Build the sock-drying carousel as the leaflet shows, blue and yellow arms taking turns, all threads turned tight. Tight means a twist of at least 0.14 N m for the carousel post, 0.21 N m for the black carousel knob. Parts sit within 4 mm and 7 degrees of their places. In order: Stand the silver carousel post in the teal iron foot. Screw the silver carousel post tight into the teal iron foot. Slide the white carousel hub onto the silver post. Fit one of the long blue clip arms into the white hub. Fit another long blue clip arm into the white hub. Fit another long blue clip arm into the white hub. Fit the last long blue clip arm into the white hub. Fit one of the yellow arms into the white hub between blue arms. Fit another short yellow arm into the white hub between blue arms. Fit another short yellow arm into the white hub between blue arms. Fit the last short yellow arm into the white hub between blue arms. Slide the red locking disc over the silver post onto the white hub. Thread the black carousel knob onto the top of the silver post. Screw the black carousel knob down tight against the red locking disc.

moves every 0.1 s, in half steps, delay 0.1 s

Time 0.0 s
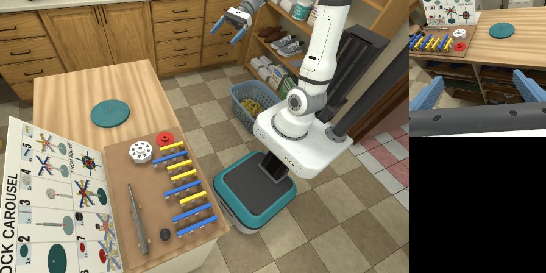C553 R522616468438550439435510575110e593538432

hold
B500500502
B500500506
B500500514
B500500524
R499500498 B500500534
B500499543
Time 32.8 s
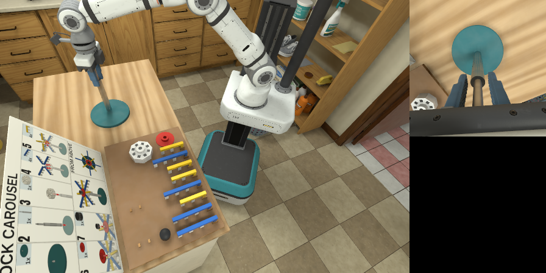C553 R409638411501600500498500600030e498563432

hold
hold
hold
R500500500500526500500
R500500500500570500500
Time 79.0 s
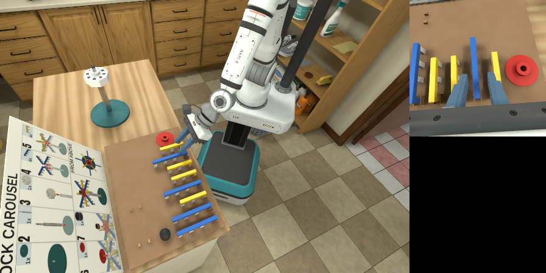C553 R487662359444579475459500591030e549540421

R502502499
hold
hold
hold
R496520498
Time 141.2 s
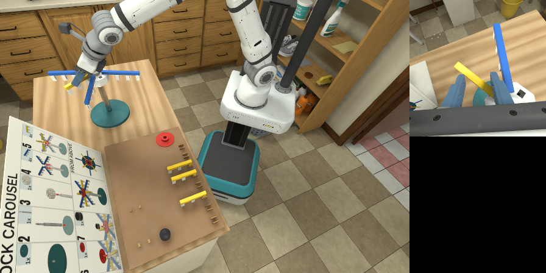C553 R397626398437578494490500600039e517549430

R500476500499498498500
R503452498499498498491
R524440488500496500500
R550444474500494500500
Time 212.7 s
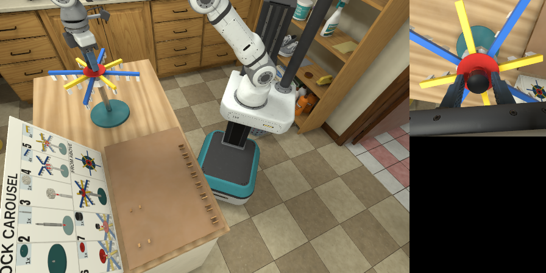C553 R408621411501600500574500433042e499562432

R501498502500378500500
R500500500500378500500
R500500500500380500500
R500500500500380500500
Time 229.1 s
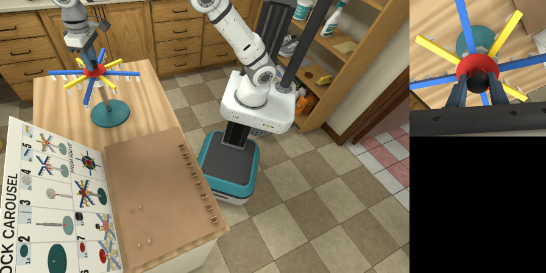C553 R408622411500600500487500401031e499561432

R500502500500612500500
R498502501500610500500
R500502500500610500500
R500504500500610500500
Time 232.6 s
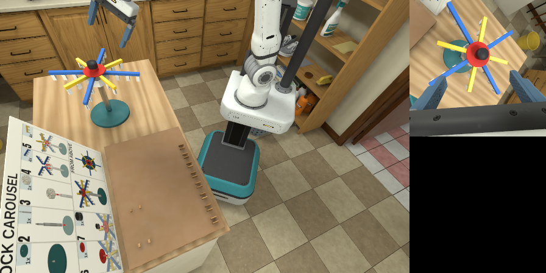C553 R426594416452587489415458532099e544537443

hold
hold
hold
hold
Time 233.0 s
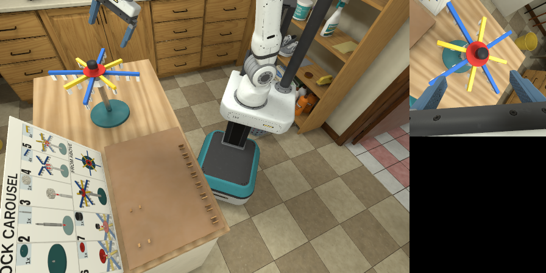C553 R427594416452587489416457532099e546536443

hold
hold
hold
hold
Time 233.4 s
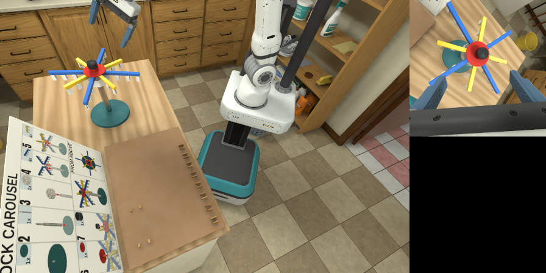C553 R427594416452587489416457532099e546536443

hold
hold
hold
hold
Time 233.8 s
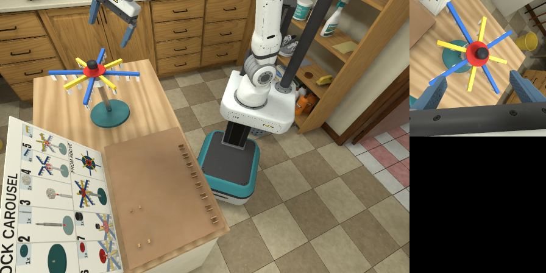C553 R427594416452587489416457532099e546536443

done
